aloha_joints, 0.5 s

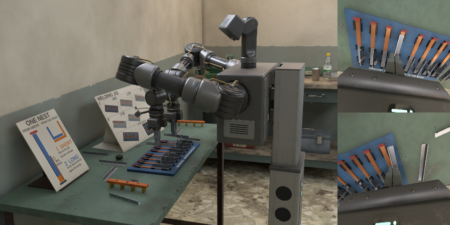R joints 107 24 -115 118 -67 6 5, 456 -172 57, 0 0 -100, -6 -100 0, 0. L joints 108 7 -107 111 -70 11 17, 443 54 86, 0 1 -100, 6 -100 -1, 0. Torso joints 702. Base. Camera -288 1607 655, 38 -89 -24, -92 -39 -3
[1.877, 0.127, -1.873, 1.944, -1.223, 0.191, 0.291, 0.00, 1.867, 0.412, -2.005, 2.058, -1.176, 0.099, 0.094, 0.00, 0.702, 0.000, 0.000, 0.000]

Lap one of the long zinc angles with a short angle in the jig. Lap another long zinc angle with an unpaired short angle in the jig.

[1.820, 0.097, -1.898, 1.910, -1.207, 0.133, 0.284, 0.00, 1.861, 0.363, -1.994, 2.038, -1.173, 0.105, 0.012, 0.00, 0.702, 0.000, 0.000, 0.000]
